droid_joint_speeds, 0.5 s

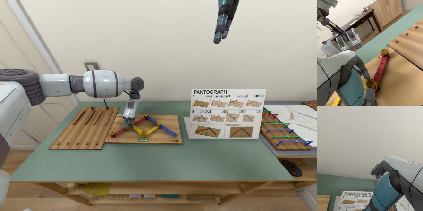R joints 137 29 -73 101 77 -105 74, 689 -14 528, 0 0 -100, 99 -11 0, 119, tips 21 -14 152, 30 130 154, 6 130 155. L joints 113 59 -103 98 116 -98 -127, 576 350 46, 0 2 -100, 97 26 0, 15, tips 24 -33 133, 26 -82 135, 9 -54 80. Torso joints 453. Base. Camera 210 30 571, 72 27 -63, 35 -94 0

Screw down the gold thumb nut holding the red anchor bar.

[0.00, 0.00, 0.00, 0.00, 0.00, 0.00, 0.00, 0.00, 0.000, 0.000, 0.000, 0.000, 0.000, 0.000, 0.000, 0.000, 0.000, -0.04, 0.38, 0.04, 0.14, 0.24, 0.89, 1.24, 0.87, 0.000, 0.000, 0.000, -0.001, -0.003, 0.002, 0.000, -0.002, 0.017, -0.001, 0.000, 0.000, 0.000]
